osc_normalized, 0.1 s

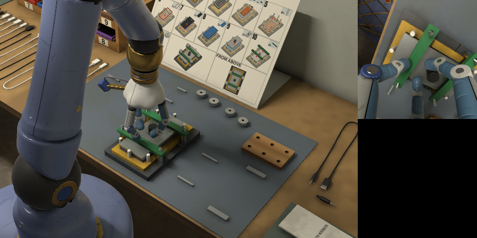R 380 75 70, -5 0 -100, 100 1 -5, 28, tips 0 -22 147, 18 11 147, -19 11 147. Base. Camera -268 -530 865, 60 47 -65, 63 -78 2

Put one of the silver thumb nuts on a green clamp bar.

[-0.005, 0.002, 0.037, 0.000, 0.000, 0.000, 0.61, 0.000, 0.000, 0.000, 0.000, 0.000, 0.000, 0.000, 0.000, 0.000, 0.000, 0.000, 0.000]
